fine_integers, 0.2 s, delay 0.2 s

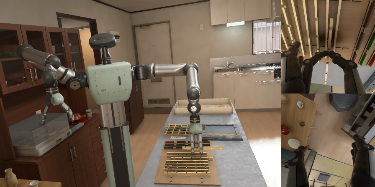R 444 -327 357, 0 0 -100, 0 100 0, 126, tips 0 -75 145, 23 74 147, 0 74 147, -23 74 147. L 517 418 80, 6 -2 -100, -89 45 -6, 0, tips 0 10 144, 23 -79 144, 0 -7 146, -23 -79 145. Base. Camera 1659 -128 687, -96 20 -20, 23 97 -11
44448,-32690,35651,3,-31394,-27,12610,0,-7530,14509,2303,7362,14674,0,7362,14674,-2303,7362,14674,51658,41821,8048,-16261,26393,-740,0,0,1013,14389,2303,-7944,14436,0,-713,14585,-2303,-7890,14476,0,0,0

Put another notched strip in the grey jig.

44448,-32647,35663,12,-31409,-15,12610,0,-7528,14510,2303,7360,14675,0,7360,14675,-2303,7360,14675,43488,51044,8019,-16032,26439,-967,0,0,-825,13419,2303,-7750,14546,0,2101,12842,-2303,-7901,14482,-1,2,-2
